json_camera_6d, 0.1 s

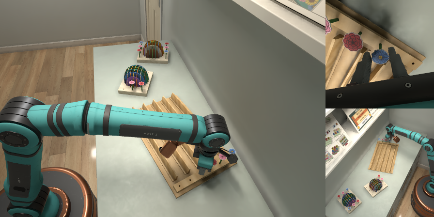R 153 226 783, -2 70 71, -27 68 -68, 33. Base. Camera 792, 2 -70 -71
{"arm": {"position": [0.153, 0.226, 0.783], "rotation": [0.962, 0.207, -0.179, -0.273, 0.682, -0.679], "gripper": 0.033}, "base": [0.000, 0.000, 0.000]}

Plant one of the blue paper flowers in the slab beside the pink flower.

{"arm": {"position": [0.153, 0.226, 0.784], "rotation": [0.960, 0.212, -0.184, -0.280, 0.680, -0.677], "gripper": 0.030}, "base": [0.000, 0.000, 0.000]}
